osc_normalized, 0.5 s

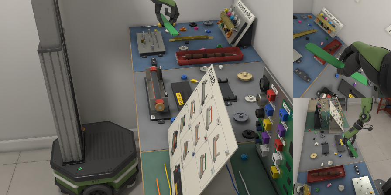R 423 -280 244, 0 -1 -100, 99 13 0, 24, tips 15 27 124, 24 66 125, 7 66 125, -10 42 56. Base. Camera 176 -1815 843, 8 84 -53, 99 -13 -6

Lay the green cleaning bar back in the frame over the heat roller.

[-0.204, -0.522, -0.373, -0.079, -0.061, -0.148, 0.80, 0.000, 0.000, 0.000, 0.000, 0.000, 0.000, 0.000, 0.000, 0.000, 0.000, 0.000, 0.000, 0.000, 0.000, 0.000]
